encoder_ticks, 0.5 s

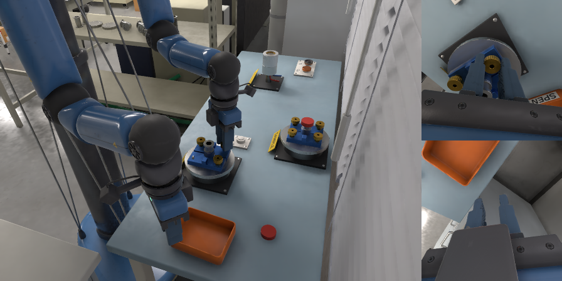R joints 22 5 104 0 -108 -69, 433 -359 133, 0 -1 -100, 73 -68 0, 24. L joints -35 10 90 0 -100 -97, 423 -24 93, 0 0 -100, 74 -67 0, 24. Torso joints 805. Base. Camera 654 -668 643, -31 72 -62, 93 36 -4
2297,2103,3227,2045,815,1260,24,1652,2160,3072,2050,912,941,24,805,0,0,2048

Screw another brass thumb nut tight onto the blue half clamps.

2297,2104,3227,2044,815,1260,24,1653,2161,3070,2048,913,191,0,805,0,0,2048
